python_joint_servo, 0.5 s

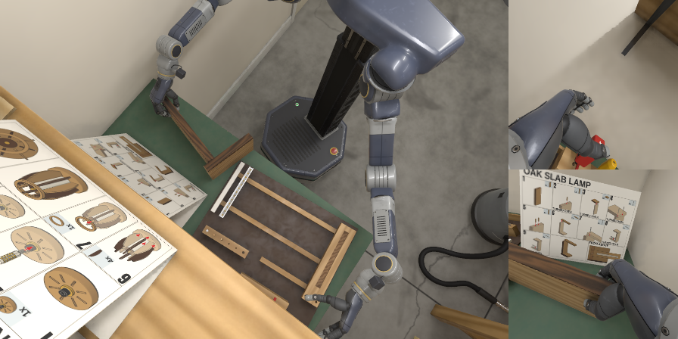R joints 56 60 -81 78 72 -49 19, 596 -214 958, -3 42 -90, 100 6 0, 22, tips 14 27 124, 17 63 125, 4 64 125, -13 64 122, -28 63 109. L joints 64 54 -21 59 73 -49 28, 609 604 1176, 83 -50 -26, -52 -85 -4, 83, tips 15 2 124, 21 -96 125, 4 -96 125, -13 -96 121, -28 -97 106. Torso joints 656. Base. Camera 632 376 2103, -14 -20 -97, -82 57 0
right.servo_j([0.980, 1.051, -1.420, 1.354, 1.259, -0.854, 0.329])
right.gripper.move(0.022)
right.move_thumb(0.014, 0.027, 0.124)
right.move_index(0.017, 0.063, 0.125)
right.move_middle(0.004, 0.064, 0.125)
right.move_ring(-0.013, 0.064, 0.122)
right.move_little(-0.028, 0.063, 0.109)
left.servo_j([1.125, 0.949, -0.366, 1.037, 1.267, -0.853, 0.496])
left.gripper.move(0.083)
left.move_thumb(0.015, 0.002, 0.124)
left.move_index(0.021, -0.096, 0.125)
left.move_middle(0.004, -0.096, 0.125)
left.move_ring(-0.013, -0.096, 0.121)
left.move_little(-0.028, -0.097, 0.106)
torso.move(0.656)
base.move(0.000, 0.000, 0.000)

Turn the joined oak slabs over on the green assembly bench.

right.servo_j([0.969, 1.168, -1.375, 1.444, 1.279, -0.945, 0.465])
right.gripper.move(0.007)
right.move_thumb(0.021, 0.072, 0.101)
right.move_index(0.020, 0.039, 0.115)
right.move_middle(0.004, 0.051, 0.119)
right.move_ring(-0.012, 0.058, 0.120)
right.move_little(-0.028, 0.061, 0.108)
left.servo_j([1.126, 0.947, -0.366, 1.039, 1.268, -0.854, 0.494])
left.gripper.move(0.084)
left.move_thumb(0.015, 0.003, 0.125)
torso.move(0.657)
